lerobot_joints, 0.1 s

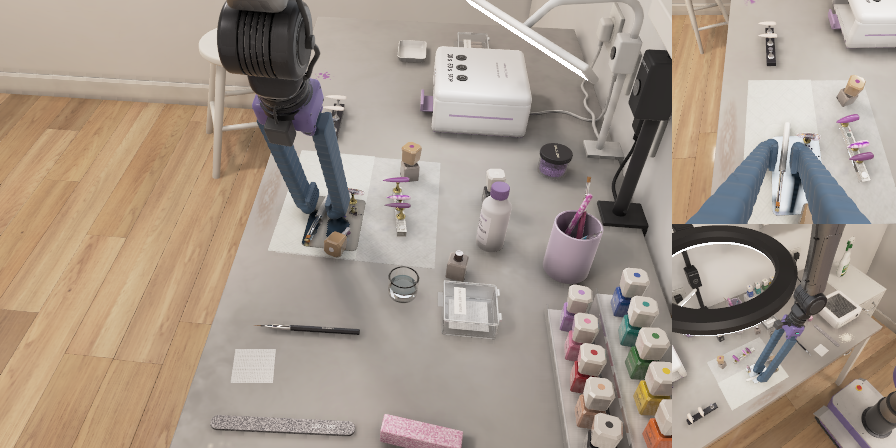R joints -44 56 122 -39 -25 4, 462 565 32, 7 44 -90, 98 -18 -1, 21. Torso joints 281. Camera 593 -275 720, -10 75 -66, 99 12 0
{"j1.pos": -43.9, "j2.pos": 56.1, "j3.pos": 122.0, "j4.pos": -39.1, "j5.pos": -24.9, "j6.pos": 3.6, "grip.pos": 11, "t1.pos": 281.3}

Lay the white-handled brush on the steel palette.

{"j1.pos": -43.8, "j2.pos": 54.4, "j3.pos": 123.4, "j4.pos": -38.9, "j5.pos": -24.9, "j6.pos": 3.7, "grip.pos": 11, "t1.pos": 281.3}
